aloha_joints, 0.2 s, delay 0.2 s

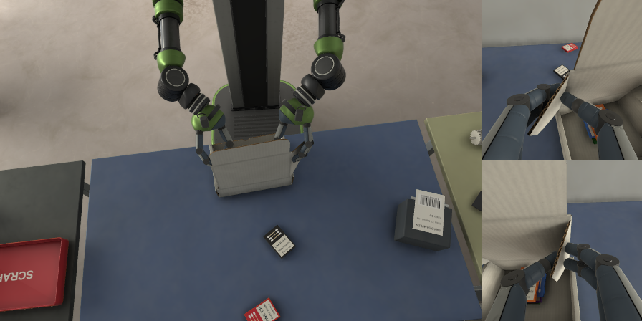R joints -4 -15 96 65 -51 30, 524 -104 174, 84 14 -53, 17 -98 2, 3, tips 0 -10 144, 12 12 148, -12 9 144. L joints -5 -16 97 64 -49 31, 521 101 174, 84 -13 -53, -17 -99 -3, 0, tips 0 7 141, 12 -6 145, -12 -15 145. Torso joints 816. Base. Camera 868 18 1016, -37 -6 -92, 2 100 -8
[-0.085, -0.275, 1.686, 1.125, -0.856, 0.538, 0.00, 0.000, 0.007, 0.141, 0.012, -0.006, 0.145, -0.012, -0.015, 0.145, -0.062, -0.265, 1.674, 1.140, -0.885, 0.520, 0.02, 0.000, -0.010, 0.144, 0.012, 0.012, 0.148, -0.012, 0.009, 0.144, 0.816, 0.000, 0.000, 0.000]

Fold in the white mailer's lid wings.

[-0.202, -0.314, 1.419, 1.888, -0.604, -0.388, 0.00, 0.000, 0.007, 0.142, 0.012, 0.006, 0.140, -0.012, -0.005, 0.142, -0.171, -0.310, 1.416, 1.850, -0.641, -0.363, 0.00, 0.000, -0.005, 0.142, 0.012, -0.006, 0.140, -0.012, 0.008, 0.144, 0.815, 0.000, 0.000, 0.000]
